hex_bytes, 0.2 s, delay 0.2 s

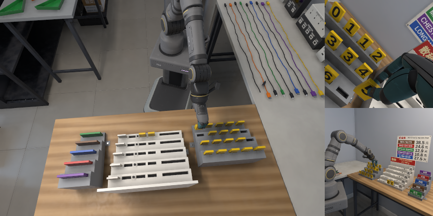R 146 656 258, 1 99 -10, 7 -10 -99, 0, tips 13 31 104, 14 47 105, 5 38 53. Base. Camera 1625, -1 89 46, 100 1 0

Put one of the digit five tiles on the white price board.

5B67E2823800800800FF3800800800800800800800800800800800800
